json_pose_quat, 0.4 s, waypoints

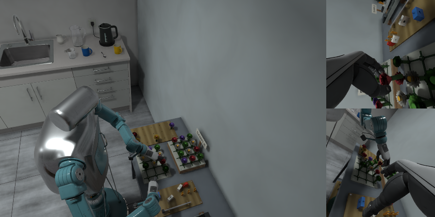R 412 -186 193, 5 25 -97, 19 95 26, 96, tips 15 -12 123, 21 106 124, 4 106 125. L 463 73 139, 41 43 -81, -81 58 -10, 34, tips 14 -21 124, 21 -70 126, 4 -69 125. Base. Camera 343 -749 1424, 11 70 -70, 99 -9 6
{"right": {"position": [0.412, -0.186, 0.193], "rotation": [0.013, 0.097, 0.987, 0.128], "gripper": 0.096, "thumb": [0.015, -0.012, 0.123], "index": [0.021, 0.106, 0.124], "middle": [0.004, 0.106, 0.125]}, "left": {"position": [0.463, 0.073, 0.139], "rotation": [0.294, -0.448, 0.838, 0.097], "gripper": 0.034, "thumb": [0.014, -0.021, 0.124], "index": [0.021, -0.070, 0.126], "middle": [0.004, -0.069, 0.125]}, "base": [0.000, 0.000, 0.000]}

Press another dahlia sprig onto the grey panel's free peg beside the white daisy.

{"right": {"position": [0.413, -0.186, 0.193], "rotation": [0.013, 0.097, 0.987, 0.129]}, "left": {"position": [0.458, 0.011, 0.102], "rotation": [0.353, -0.382, 0.839, 0.158], "gripper": 0.019, "thumb": [0.014, -0.024, 0.124], "index": [0.021, -0.068, 0.125]}}
